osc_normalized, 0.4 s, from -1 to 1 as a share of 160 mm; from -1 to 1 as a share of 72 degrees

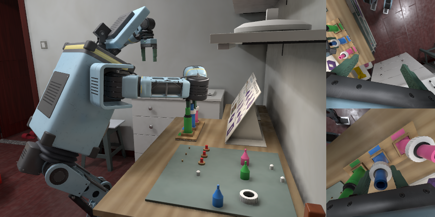R 554 -182 122, 0 0 -100, 96 28 0, 51. L 484 120 402, 0 0 -100, 0 100 0, 110. Base. Camera -384 -1179 476, 58 78 -24, 80 -60 -3

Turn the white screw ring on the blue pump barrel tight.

[-0.001, 0.000, -0.002, 0.004, -0.004, -0.474, 0.25, 0.000, 0.000, 0.000, 0.000, 0.000, 0.000, -1.00, 0.000, 0.000, 0.000]
